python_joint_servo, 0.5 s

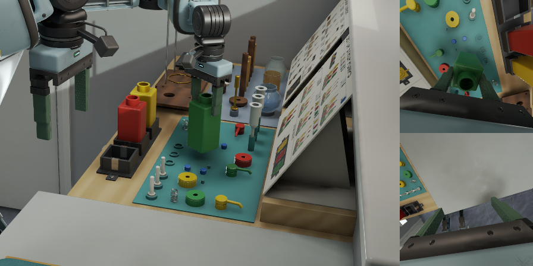R joints 139 53 -86 109 -70 106 -121, 443 -263 309, 0 0 -100, 0 -100 0, 110. L joints 120 48 -92 98 92 -90 -69, 529 260 141, 1 0 -100, -87 49 0, 57. Torso joints 409. Base. Camera 887 -1062 717, -24 87 -43, 95 30 6
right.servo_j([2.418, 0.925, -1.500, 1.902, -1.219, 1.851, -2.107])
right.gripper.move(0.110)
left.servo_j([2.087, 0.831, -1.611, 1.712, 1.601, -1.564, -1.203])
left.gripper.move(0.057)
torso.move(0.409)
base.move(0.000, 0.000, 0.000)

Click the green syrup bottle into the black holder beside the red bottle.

right.servo_j([2.426, 0.924, -1.496, 1.900, -1.215, 1.856, -2.106])
left.servo_j([2.247, 0.830, -1.602, 1.934, 1.746, -1.640, -0.180])
left.gripper.move(0.047)
torso.move(0.406)
